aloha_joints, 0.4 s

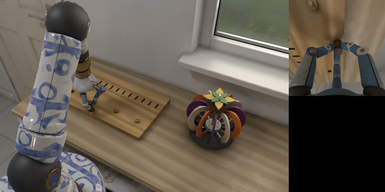R joints -7 39 28 107 -28 41 -95, 459 220 63, 1 0 -100, -83 56 -1, 19, tips 0 -15 148, 17 10 147, -15 9 148. Torso joints 572. Base. Camera -85 -388 816, 62 39 -68, 52 -86 -2
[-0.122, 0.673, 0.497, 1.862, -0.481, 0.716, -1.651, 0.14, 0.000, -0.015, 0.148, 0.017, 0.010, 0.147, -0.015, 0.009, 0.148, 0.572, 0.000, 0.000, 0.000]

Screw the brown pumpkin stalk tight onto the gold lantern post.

[-0.120, 0.669, 0.499, 1.861, -0.479, 0.720, -1.653, 0.02, 0.000, -0.002, 0.140, 0.000, 0.000, 0.138, 0.002, -0.001, 0.137, 0.572, 0.000, 0.000, 0.000]
